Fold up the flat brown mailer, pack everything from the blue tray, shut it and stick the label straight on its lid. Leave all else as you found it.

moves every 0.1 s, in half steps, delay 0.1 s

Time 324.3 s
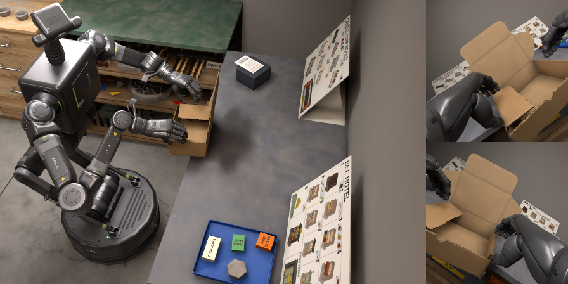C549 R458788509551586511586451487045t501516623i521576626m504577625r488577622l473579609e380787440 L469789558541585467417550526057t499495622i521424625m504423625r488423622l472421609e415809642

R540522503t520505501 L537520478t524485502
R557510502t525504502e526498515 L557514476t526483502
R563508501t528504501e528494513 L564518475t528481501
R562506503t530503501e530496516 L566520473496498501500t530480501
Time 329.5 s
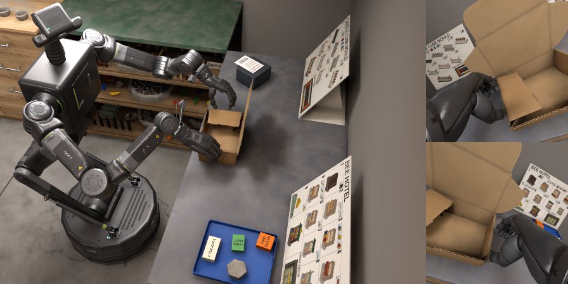C549 R488793497520596518594486469044t513517624i521576626m504577625r488577622l473579609e397777449 L501790555510597477402514512043t512482624i521424625m504423625r488423622l472421609e435793622

R495498483t517500501 L498502520
R492486476 L499484526500504500500t517507500i500494500m500494500r500494500l500494500
R494464487 L496450513502512500500t511514500i500490500m500490500r500489500l500490500
R506454503501500504500t507500500 L492438501505526497500t506515499
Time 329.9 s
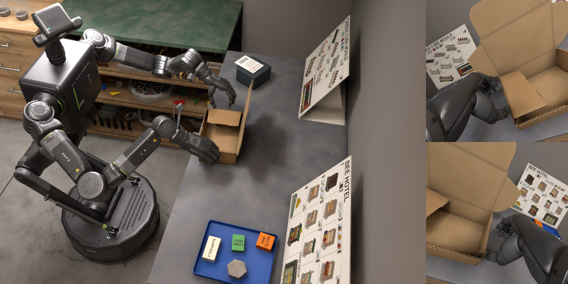C549 R487792494521596519594485469045t524517625i521576626m504577625r488577622l473579609e394777446 L501789558511596476402515513046t524483624i521423625m504422625r488422622l472420609e434793625

R521466518502496513500t501500500 L489460492509540496500t504512499
R535484529502492521500t499500500 L488484490511548494500t503506499
R544498535504490525500t497499500 L488494488511550494500t499502500
R535504531502490521500t500499500 L488496488511550494500t500499500
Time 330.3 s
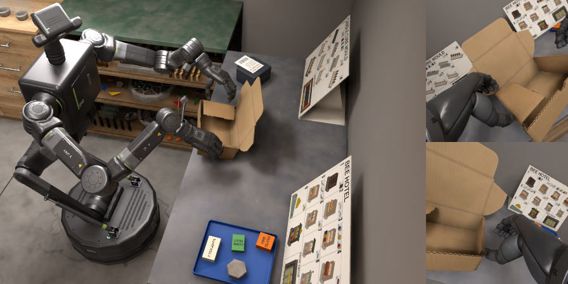C549 R491786495514597520595492471044t524518625i521576626m504577625r488577622l473579609e401772451 L500781558509597479409517539071t526500624i521414625m504414625r488413622l472411609e437787627

R515502519t499498500 L488498488510552492500t499497501
Rt498499500 L486498487508552491500t497495501
Rt495499500 L488502490505552493500t492494501
Rt494500500 L490502490501552492500t492495500
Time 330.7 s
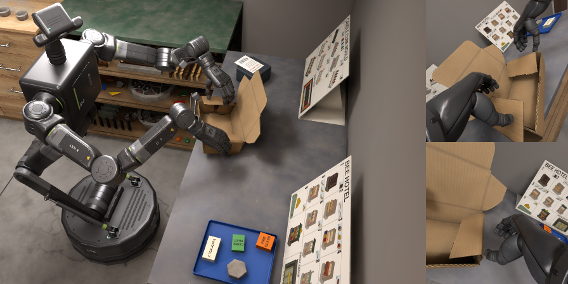C549 R496787500504598521597501475045t521517625i521576626m504577625r488577622l473579609e406769457 L498781555507598484432517571069t524498624i521414625m504414625r488413622l472411609e438785628

R500498500 L494506491499552492500t494497500
L495510493495552493500
L499512496489552494500
L499514496487550494500
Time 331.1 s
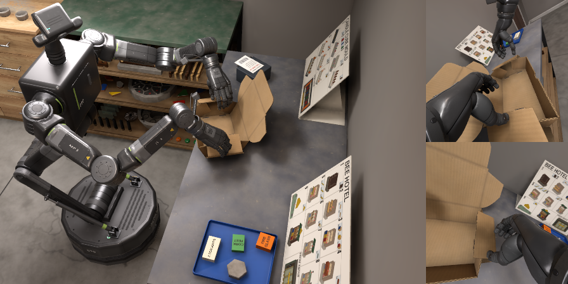C549 R496787499504598522597501475045t516517625i521576626m504577625r488577622l473579609e406769457 L496782553506598481464520591065t516494625i521414625m504414625r488413622l472411609e439784626

L499514496485550493500
L499510496487540496500
L500508498494520499500
Lt498502500
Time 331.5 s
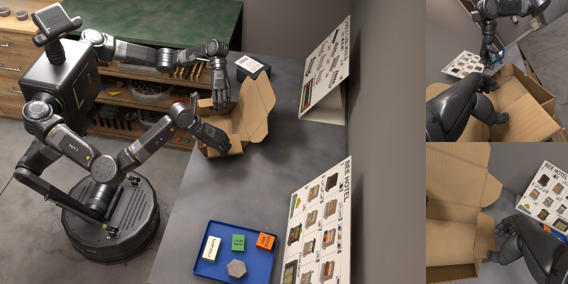C549 R495786500504598522597501475045t516517625i521576626m504577625r488577622l473579609e406769457 L496784552501595469497531595063t517491625i521414625m504414625r488413622l472411609e440783623

Lt497503499
hold
Lt496504499
Lt496504500
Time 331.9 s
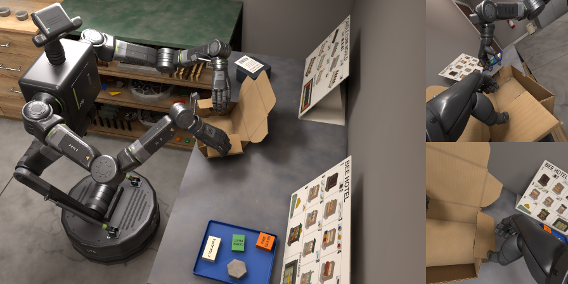C549 R496787499504598522597501475045t516517625i521576626m504577625r488577622l473579609e406769457 L496785551500595469500531595062t516491624i521414625m504414625r488413622l472411609e440783622

R496496499 Lt497504500
Lt497504500
Lt497504500
hold
Lt497504500
R498494500t499498500i500502500m500502500r500502500l500502500 L497500504500498500500t497506500i500498500m500498500r500499500l500499500
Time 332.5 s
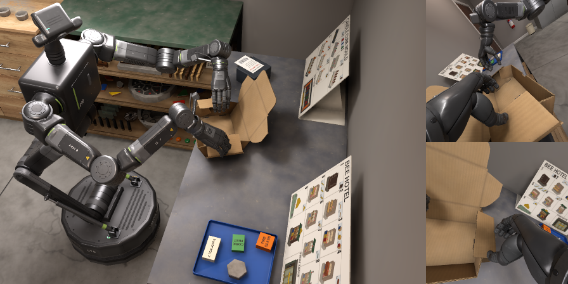C549 R495786499504598522597501475045t516517625i521576626m504577625r488577622l473579609e406769457 L496785551500595469499531595064t515492624i521414625m504414625r488413622l472411609e440783622

R498474500t499493500i500508500m500507500r500508500l500505500 L489474506500488500500t497513500i500492500m500493500r500493500l500494498
R497452504500498500500t500491500i500510500m500509500r500509500l500509500 L478450510500476500500t498514499m500492500l500494498
R489456516496480497500r500507500e506474499 L470452511500462500500t501506500
R482478529492460497500 L464476508500452500500t502498500m500498500
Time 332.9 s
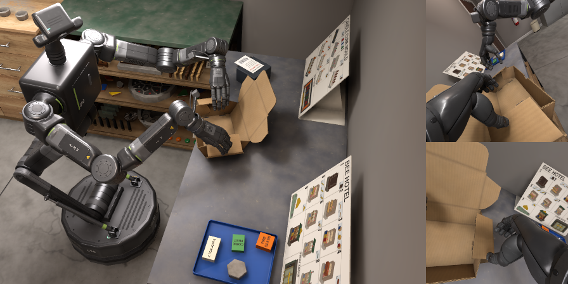C549 R496782499504598522597502475056t515511625i521583626m504583626r488584622l473585609e407766457 L494780552502595469492531595081t512503624i521407625m504408625r487407622l472406608e440783625

R479492535491450494500 L463494503498448502500t502495501
R481492535493448495500 L465498502498448502500r500499500
R479492535493448495500 L465500502498446502500
R479492535492450497500 L465498502498448502500t501500500
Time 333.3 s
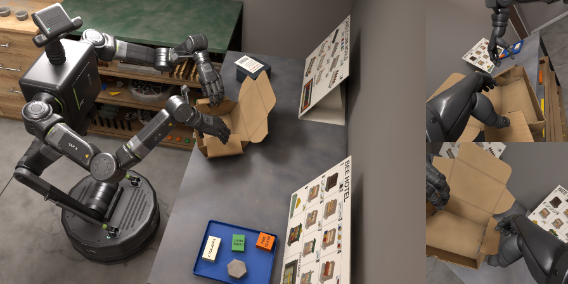C549 R492779506501599517600498508063t515508625i521586626m504586625r488586622l473589609e407765457 L488777554513595471458531585080t514501625i521406625m504406625r487406622l472405607e435789633

R479492535493450495500 L465498502498448502500
R479490535493448495500 L465498502500446502500
R479492535493448495500 L465498500500446502500
R479492535491448494500 L465498500498446502500
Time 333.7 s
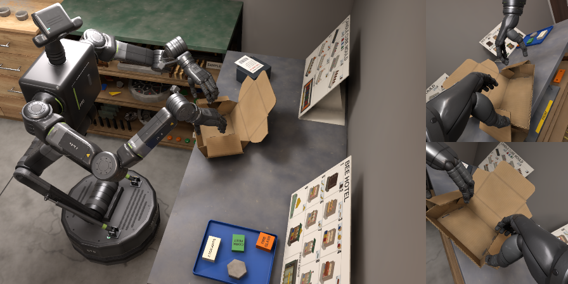C549 R488777513499599511590496544064t515507625i521586626m504586625r488586622l473589609e408765458 L481777554522595477429532563080t515501625i521406625m504406625r487405622l472405607e432793634

R479492535491450494500 L467498502498446502500
R479490535492450497500 L467496502498448502500
R479492535492450497500 L467496500500448502500
R482492533493452495500 L469496500500450502500e517484450
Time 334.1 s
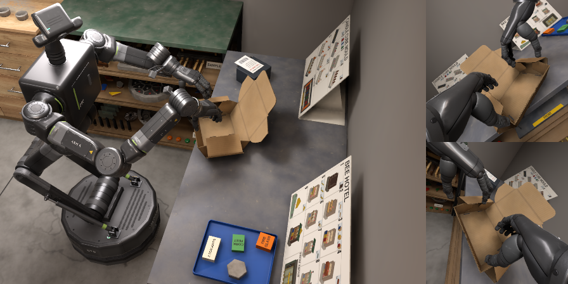C549 R484776520499600505567497574064t515507625i521586626m504586625r488586622l473589609e411764463 L475777555528595485410532530080t515501625i521406625m504406625r487405622l472405607e434794626

R486494520496470497500 L480498500500468500500e514484470
R493496507 Le506492489
hold
hold
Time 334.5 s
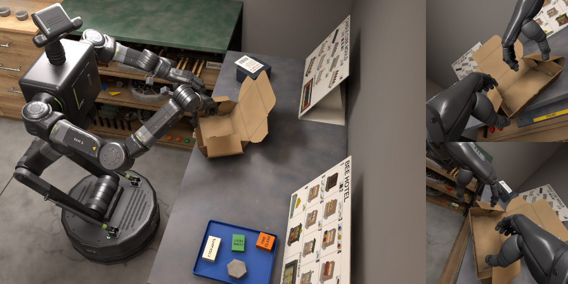C549 R481775525500600502549498587064t515507625i521586626m504586625r488586622l473589609e413762466 L471777555531595492405532508080t515501625i521406625m504406625r487405622l472405607e436792620

hold
hold
L496496501
Le503490507
L496498501500500502500
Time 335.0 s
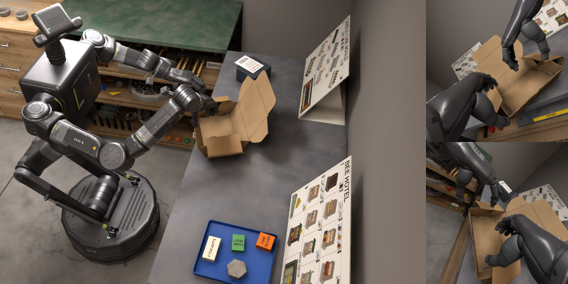C549 R482775525500600502549498587064t515507625i521586626m504586625r488586622l473589609e413762466 L471777556531595492405531508080t515501625i521406625m504406625r487405622l472405607e437791620

hold
hold
hold
B501497504
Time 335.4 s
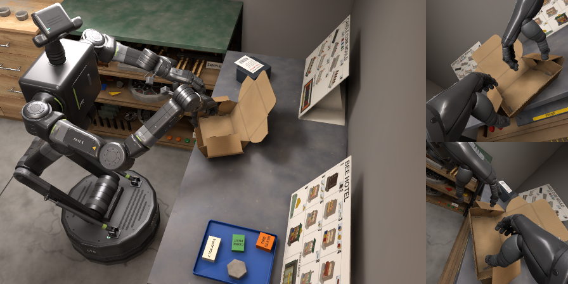C549 R482775525500600502549498587064t515507625i521586626m504586625r488586622l473589609e413762466 L470777556530595492405531508080t515501625i521406625m504406625r487405622l472405607e437791621

B504488515
B509475532
L499498492 B514463548
B518454559
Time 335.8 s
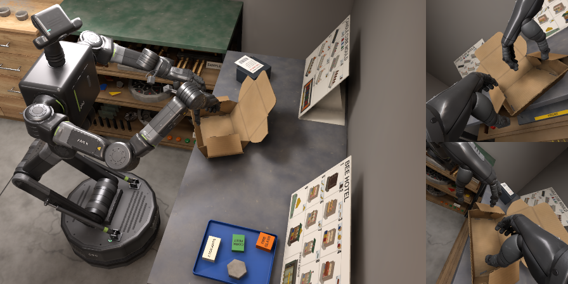C549 R484775528500600501543499590064t515507625i521586626m504586625r488586622l473589609e418762464 L471777558530595493405531502080t515501625i521406625m504406625r487405622l472405607e434791619

B520449565
B521447567
B521449566
B519454560
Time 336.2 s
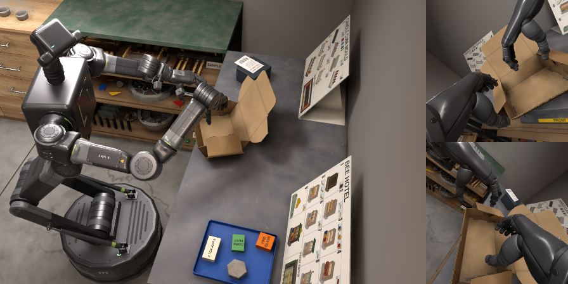C549 R493775530500600502525498597064t515507625i521586626m504586625r488586622l473589609e439762457 L474777557531595500406531483080t515501625i521406625m504406625r487405622l472405607e426791612

B515463549
B510473535
B505487518
R493494507498498498500
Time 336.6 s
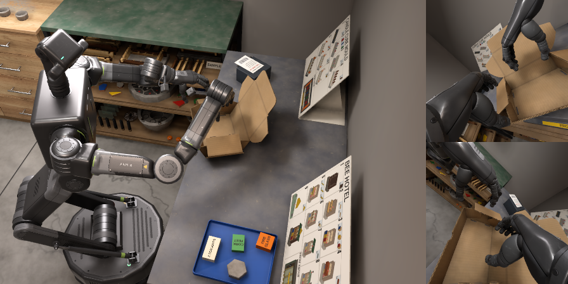C549 R498776534499600502512498599064t515507625i521586626m504586625r488586622l473589609e456762455 L476777558531595504409530471080t515501625i521406625m504406625r487405622l472405607e419791606

hold
hold
hold
hold
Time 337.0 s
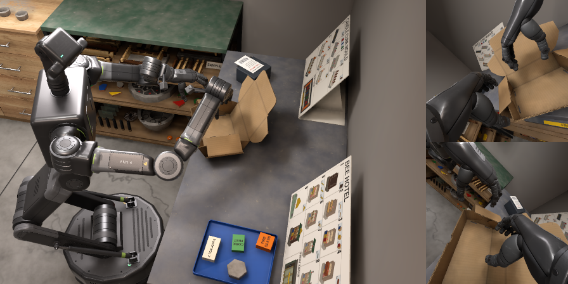C549 R497775536500600501510499599064t515507625i521586626m504586625r488586622l473589609e457762455 L475777560531595504409531471080t515501625i521406625m504406625r487405622l472405607e419791606

R501500496
hold
hold
hold
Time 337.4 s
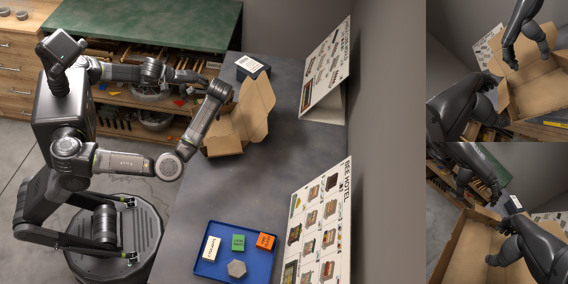C549 R498775535500600501511499599064t515507625i521586626m504586625r488586622l473589609e457762455 L476777559531595504409531471080t515501625i521406625m504406625r487405622l472405607e419791606

hold
R498534498500486500500 L498506500
R499572496502472500500 L498514498
R498596498502472500500 L498520498
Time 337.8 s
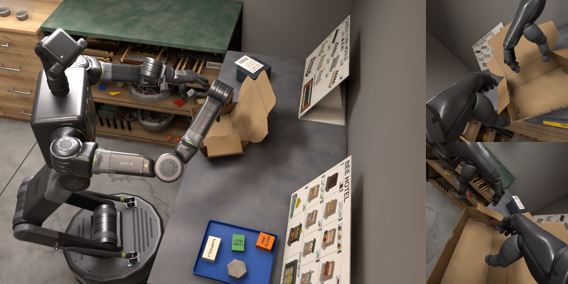C549 R498780535500600501504499600064t515507625i521586626m504586625r488586622l473589609e457763455 L475778559531595504409531471080t515501625i521406625m504406625r487405622l472405607e419791606

R498600498500480500500 L496518499
R498604498500490500500 L496518499
R498598500 L496516499
R498570498 L496518499
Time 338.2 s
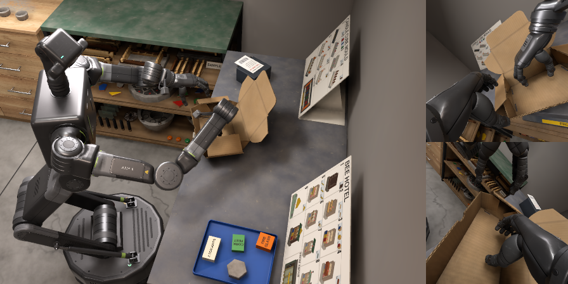C549 R498802535499600502492498600064t515507625i521586626m504586625r488586622l473589609e455775455 L475782559531595504409531471080t515501625i521406625m504406625r487405622l472405607e417794607

R498538498 L496518499
R498520500 L496518497
R498520500 L500518498
R498520498500500500500t500501500 L510522500
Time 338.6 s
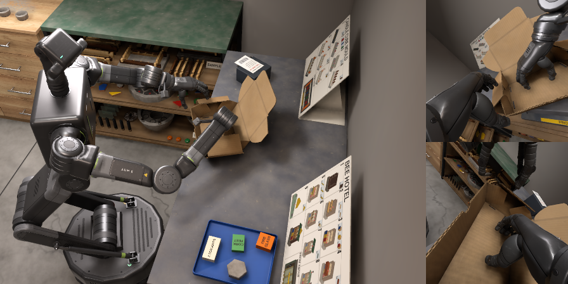C549 R498808535500600502492498600065t515506625i521586626m504586625r488586622l473589609e453780455 L475786559531595504409531471080t515501625i521406625m504406625r487405622l472405607e415796608

L522522504
Rt500502500 L528514505
L530506505
Rt500503500 L528502503t500499500
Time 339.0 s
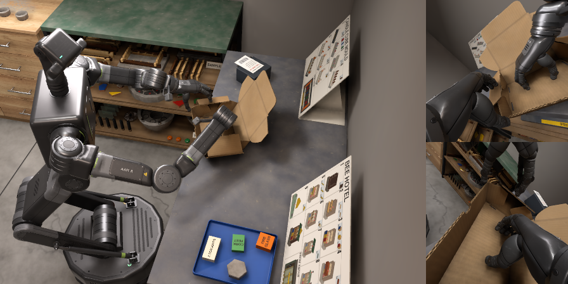C549 R498808535501600501492499600065t515506624i521586626m504586625r488586622l473589609e453779456 L479790560531595504409530471081t515502624i521406625m504406625r487405622l472405607e413798608

L526500503
L516504501t500498500
R499514496t500501500i500503500m500504500r500503500l500503499 L506510499
R499492496t500500501 Lt500497500
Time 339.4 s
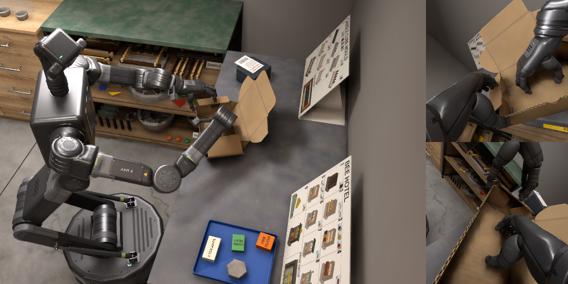C549 R498808535501600501492499600065t515506624i521587626m504586625r488586622l473589609e453779455 L483791560531595504409531471082t515502624i521406625m504406625r487405622l472405607e414797608

R501464496t500499500i500503499m500504500r500503500 L500506500
R503422496504504501500i500501500e512462492
R499396492502508500500t500498500m499500500e514448490 Lt501498501
R500384488502510500500m500499500e514444492 Li499503501
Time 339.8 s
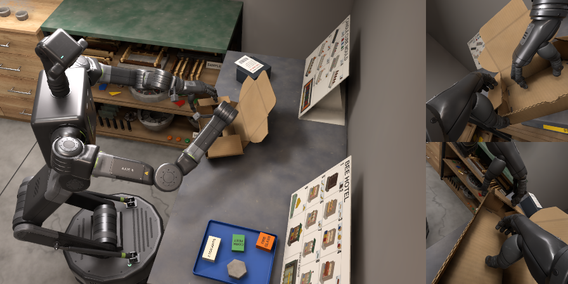C549 R498799534500600502494498600069t515506624i521590625m504590625r488590622l473591608e454776455 L484792560531595504410531471081t514501624i521404625m504406625r487405622l472405607e413798608

R502386488504510501500e513444498 Lt501497501
R508388491504518499500 Li499504501
R513392496507528497500 Lt501498500
R518400501509538498500 Li500505501
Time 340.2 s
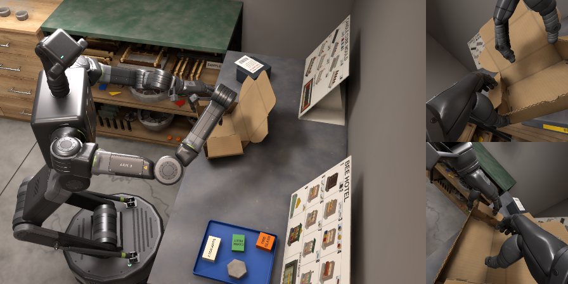C549 R500775532501600505505495600070t515504625i521590626m504590625r488590622l473591608e457764453 L483792560531595504410531471081t515500625i521404625m504406625r487405622l472405607e413798608

R524408504511544498500
R525414507513546496500
R529422509513548496500 Li500506501
R542432516511548494500
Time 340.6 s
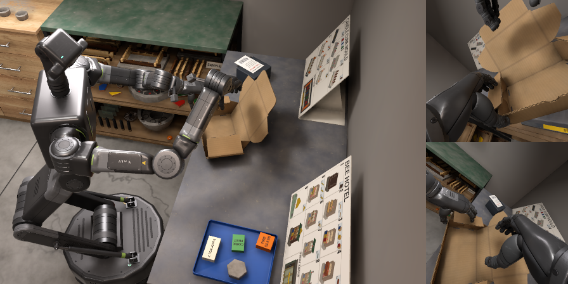C549 R505757534505599512536487593070t515504625i521590626m504590625r488590622l473591608e458755453 L483792560532595504410531471080t515500624i521404625m504406625r487405622l472405607e413798608

R557444521511548494500
R573460525512546492500 Lt501499500i500506500
R584476528510542492500
R590488531508540491500 Li500506500
